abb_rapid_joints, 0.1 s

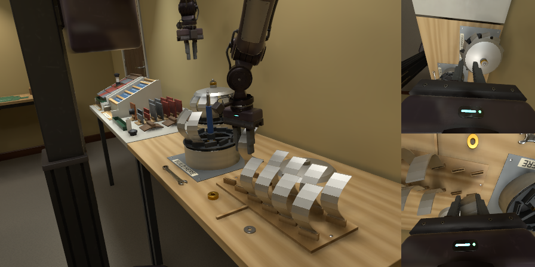R joints 81 52 -123 112 -51 -21 130, 360 -221 882, 5 2 -100, -25 97 1, 34. L joints 130 53 -138 96 -74 21 35, 495 357 1132, 0 0 -100, 100 0 0, 22. Torso joints 868. Base. Camera -114 -897 1183, 42 86 -29, 88 -46 -8
T_ROB_R: MoveAbsJ [81.3,52.2,-123.2,112.1,-50.8,-20.9,129.8], vmax, fine, tool0;
T_ROB_R: g_MoveTo 33.9;
T_ROB_L: MoveAbsJ [129.8,53.3,-137.7,95.6,-73.8,21.3,35.4], vmax, fine, tool0;
T_ROB_L: g_MoveTo 21.5;
Set_torso [868.1];
Set_base [0.0,0.0,0.0];

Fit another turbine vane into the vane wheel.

T_ROB_R: MoveAbsJ [85.5,45.2,-123.9,117.3,-55.5,-20.8,126.3], vmax, fine, tool0;
T_ROB_R: g_MoveTo 21.8;
T_ROB_L: MoveAbsJ [129.8,53.2,-137.7,95.5,-73.8,21.3,35.4], vmax, fine, tool0;
Set_base [0.1,0.0,0.0];
